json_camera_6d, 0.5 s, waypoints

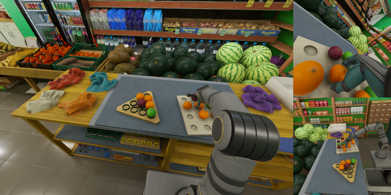R 335 46 717, 3 69 72, 65 -56 51, 49, tips 13 8 104, 18 70 105, 3 69 105. Base. Camera 577, 0 -73 -69
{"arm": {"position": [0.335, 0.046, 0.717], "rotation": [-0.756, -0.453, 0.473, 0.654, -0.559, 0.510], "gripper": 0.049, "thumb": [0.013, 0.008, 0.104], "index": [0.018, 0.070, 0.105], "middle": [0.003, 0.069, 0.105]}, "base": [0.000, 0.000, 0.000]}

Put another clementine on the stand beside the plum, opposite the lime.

{"arm": {"position": [0.286, -0.007, 0.672], "rotation": [-0.832, -0.383, 0.401, 0.554, -0.612, 0.564], "gripper": 0.034, "thumb": [0.013, 0.018, 0.103], "index": [0.018, 0.062, 0.104], "middle": [0.003, 0.065, 0.105]}, "base": [0.000, 0.000, 0.000]}
